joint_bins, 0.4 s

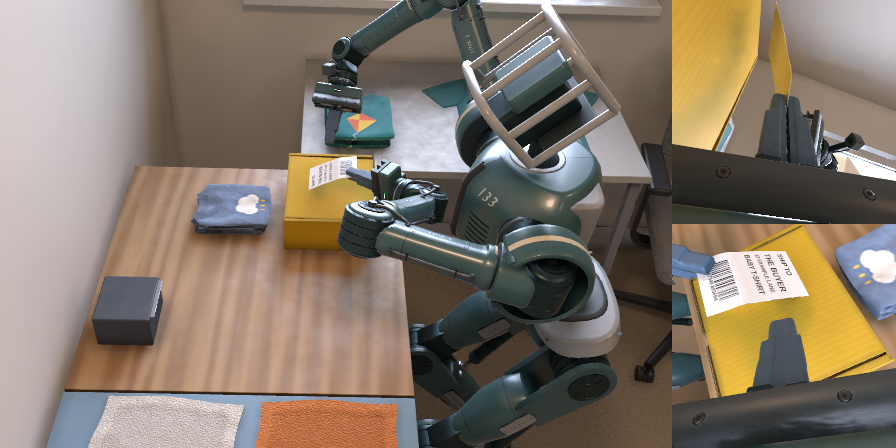R joints -18 139 -23 103 -157 -63 56, 402 -339 167, 19 76 -62, 97 -25 -1, 0. L joints 98 -13 -113 116 2 -85 31, 352 -218 155, 75 -65 -12, 16 0 99, 0. Torso joints 259. Base. Camera 432 1168 1220, -3 -75 -66, -100 1 3

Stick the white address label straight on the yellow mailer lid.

127 128 128 128 128 129 128 2 119 117 130 121 127 122 122 0 129 128 128 128
